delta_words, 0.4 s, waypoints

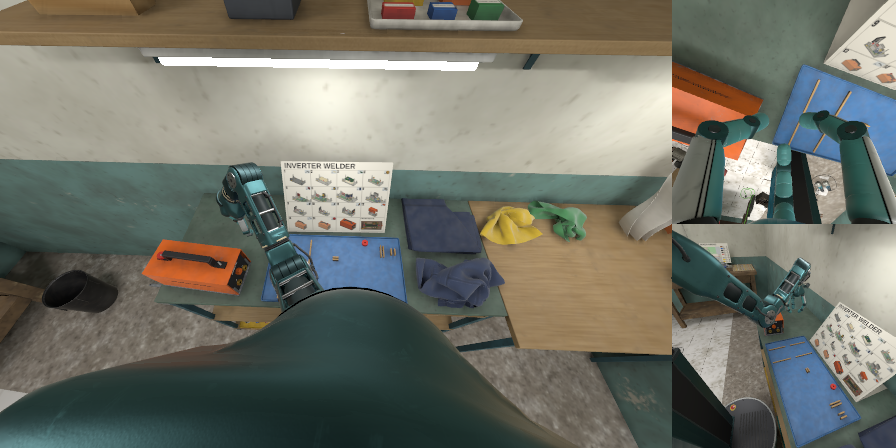R -288 625 399, 0 100 0, 97 0 -22, 42, tips 0 -29 152, 26 15 152, -25 14 152. Base. Camera 844, 0 84 54, 100 0 0

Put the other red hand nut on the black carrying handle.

R right 30 down 12 away 3 cw 2 close 12t500505499i493496498m507496498
